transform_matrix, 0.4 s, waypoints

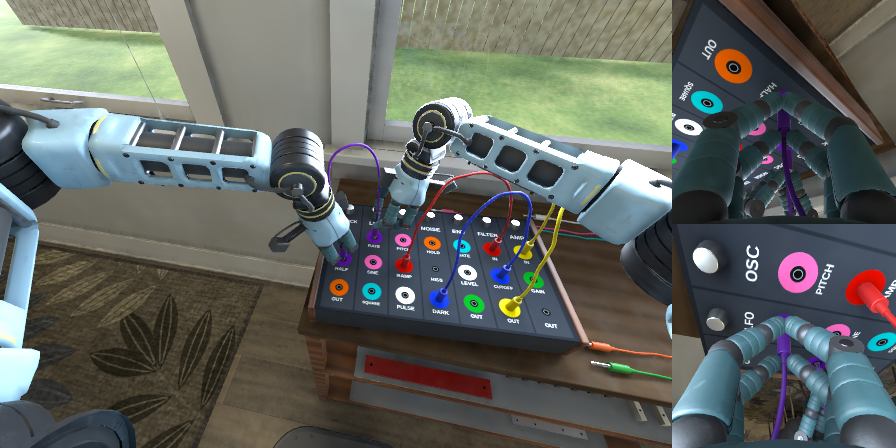R 527 -20 116, -7 25 -97, -97 -26 0, 0, tips 19 -5 132, 19 7 133, -19 10 131, -19 -10 131. L 441 71 116, 18 -18 -97, 71 71 0, 0, tips 19 4 132, 19 -7 133, -19 -9 131, -19 10 131. Base. Camera 132 14 536, 66 12 -75, 18 -98 0
right matrix: 0.248 -0.966 -0.068 0.527 -0.934 -0.258 0.247 -0.020 -0.256 0.002 -0.967 0.116; gripper: 0.000; thumb: 0.019 -0.005 0.132; index: 0.019 0.007 0.133; middle: -0.019 0.010 0.131; ring: -0.019 -0.010 0.131
left matrix: -0.686 0.705 0.180 0.441 0.682 0.709 -0.180 0.071 -0.254 -0.001 -0.967 0.116; gripper: 0.000; thumb: 0.019 0.004 0.132; index: 0.019 -0.007 0.133; middle: -0.019 -0.009 0.131; ring: -0.019 0.010 0.131
base: 0.000 0.000 0.000

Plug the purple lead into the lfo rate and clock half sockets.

right matrix: 0.249 -0.966 -0.067 0.526 -0.934 -0.258 0.247 -0.020 -0.256 0.001 -0.967 0.101; thumb: 0.019 0.030 0.105; index: 0.019 -0.040 0.087; middle: -0.019 -0.036 0.091; ring: -0.019 0.036 0.091
left matrix: -0.686 0.705 0.180 0.439 0.682 0.709 -0.180 0.071 -0.254 0.000 -0.967 0.102; thumb: 0.019 -0.033 0.100; index: 0.019 0.042 0.080; middle: -0.019 0.039 0.082; ring: -0.019 -0.039 0.082
